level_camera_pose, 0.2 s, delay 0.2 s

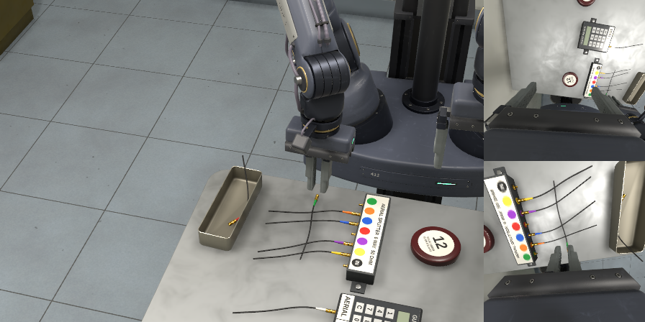R 100 976 1047, -2 100 -7, -94 1 35, 13. L 313 767 854, 0 100 0, -98 0 22, 110. Camera 1038, -2 66 75, 100 4 0
R525744512498600493406501535013 L578692464500600500402500522110

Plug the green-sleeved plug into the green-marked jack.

R524745513499600493404501528013
